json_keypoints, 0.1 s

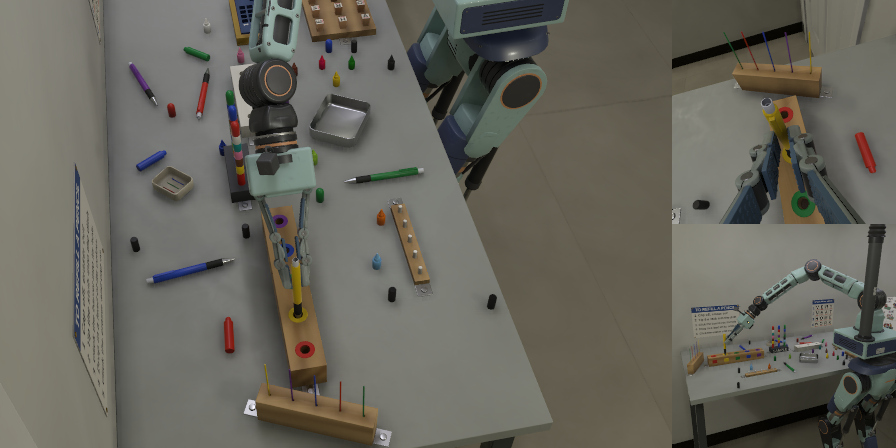R 488 591 910, 3 71 -71, 100 -4 0, 12. Base. Camera 615 1357 1921, -16 -63 -76, -97 24 0
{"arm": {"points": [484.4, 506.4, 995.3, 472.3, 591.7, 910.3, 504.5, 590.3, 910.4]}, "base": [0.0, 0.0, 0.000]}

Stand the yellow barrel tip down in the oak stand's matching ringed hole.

{"arm": {"points": [484.3, 506.4, 982.3, 478.4, 591.5, 897.3, 498.4, 590.6, 897.4]}, "base": [0.0, 0.1, 0.000]}
